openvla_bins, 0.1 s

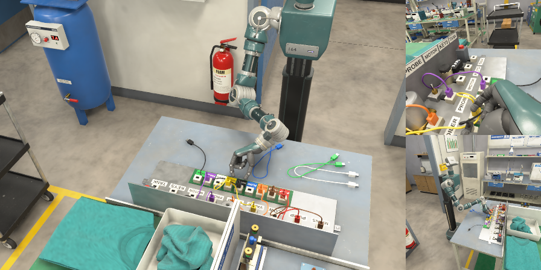R 141 154 1463, -18 98 4, -94 -19 28, 19, tips 15 23 124, 15 71 125, 6 43 74, -10 40 66, -21 39 60. Base. Camera 2003, -5 -73 -68

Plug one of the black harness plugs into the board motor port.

128 129 127 128 128 128 46 128 130 128 128 127 128 128 128 128 128 128 128 128 128 128 128 128 128
